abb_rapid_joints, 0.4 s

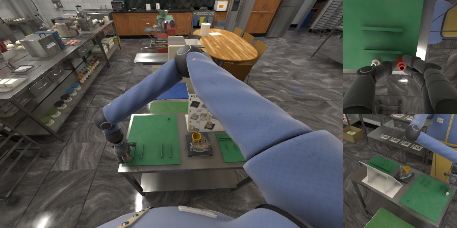R joints 91 -12 -116 103 -64 -5 24, 483 268 45, 0 0 -100, -100 2 0, 11, tips 0 -16 176, 15 15 178, -15 19 178. Torso joints 873. Base. Camera 137 -3 808, 68 -2 -73, -3 -100 0
MoveAbsJ [91.5,-11.7,-116.2,103.0,-64.0,-4.5,24.3], vmax, fine, tool0;
g_MoveTo 10.8;
Set_thumb [0.0,-16.3,175.8];
Set_index [15.2,14.9,177.7];
Set_middle [-15.2,19.2,177.9];
Set_torso [872.6];
Set_base [0.0,0.0,0.0];

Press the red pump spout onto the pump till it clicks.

MoveAbsJ [92.7,-11.3,-114.9,104.0,-64.9,-3.6,25.0], vmax, fine, tool0;
g_MoveTo 0.0;
Set_thumb [0.0,3.4,166.6];
Set_index [15.2,1.2,171.7];
Set_middle [-15.2,1.6,171.3];
